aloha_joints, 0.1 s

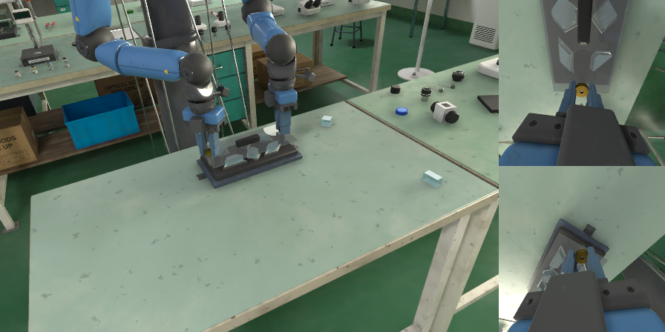R joints -24 -23 113 0 -90 83, 275 -129 76, 0 0 -100, -85 -52 0, 23. L joints -28 -14 106 0 -93 -82, 319 91 76, 0 0 -100, -94 34 0, 23. Torso joints 819. Base. Camera 1024 -517 596, -68 46 -57, 60 79 -7
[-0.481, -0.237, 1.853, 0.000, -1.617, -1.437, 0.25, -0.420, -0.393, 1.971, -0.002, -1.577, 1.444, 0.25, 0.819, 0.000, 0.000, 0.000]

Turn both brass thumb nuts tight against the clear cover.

[-0.485, -0.236, 1.852, 0.000, -1.617, -1.895, 0.15, -0.419, -0.393, 1.970, -0.001, -1.578, 1.905, 0.15, 0.819, 0.000, 0.000, 0.000]
